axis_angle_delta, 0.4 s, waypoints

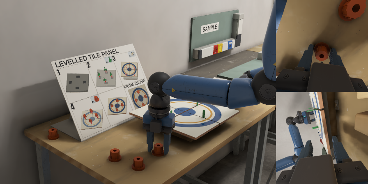R 402 -103 70, -1 98 -18, 0 -18 -98, 52. L 415 305 20, 0 0 -100, 92 40 0, 44. Base. Camera -206 1079 579, 64 -69 -34, -74 -68 0

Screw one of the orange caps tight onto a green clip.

right position: 0.0 0.1 0.1; rotation: 0.96 -0.11 0.25 0.2
left position: 0.0 -0.1 0.0; rotation: 0.72 -0.18 0.67 0.4; gripper: 0.4
base: 0.0 0.0 0.0
